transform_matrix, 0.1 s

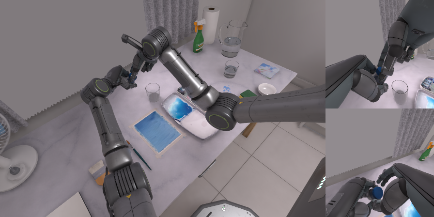R 798 -89 240, 23 48 -85, 72 -67 -18, 50, tips 17 22 147, 28 90 149, 8 90 149, -12 48 79, -25 47 71. L 813 -80 188, 2 -56 -83, -85 42 -31, 1, tips 28 -39 145, 21 -62 145, 7 -55 72, -12 -52 66, -26 -50 60. Camera 246 181 728, 50 -38 -78, -66 -75 -6
right matrix: 0.654 0.719 0.234 0.798 0.567 -0.671 0.478 -0.089 0.500 -0.180 -0.847 0.240; gripper: 0.050; thumb: 0.017 0.022 0.147; index: 0.028 0.090 0.149; middle: 0.008 0.090 0.149; ring: -0.012 0.048 0.079; little: -0.025 0.047 0.071
left matrix: -0.523 -0.852 0.021 0.813 -0.712 0.423 -0.561 -0.080 0.469 -0.309 -0.827 0.188; gripper: 0.001; thumb: 0.028 -0.039 0.145; index: 0.021 -0.062 0.145; middle: 0.007 -0.055 0.072; ring: -0.012 -0.052 0.066; little: -0.026 -0.050 0.060

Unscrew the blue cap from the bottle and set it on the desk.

right matrix: 0.661 0.715 0.228 0.798 0.566 -0.675 0.473 -0.089 0.492 -0.184 -0.851 0.239; gripper: 0.051; middle: 0.007 0.090 0.149; little: -0.025 0.047 0.070
left matrix: -0.523 -0.852 0.022 0.813 -0.712 0.423 -0.560 -0.081 0.468 -0.308 -0.828 0.188; gripper: 0.000; thumb: 0.024 -0.069 0.133; index: 0.024 -0.043 0.136; middle: 0.007 -0.054 0.073; ring: -0.012 -0.052 0.065
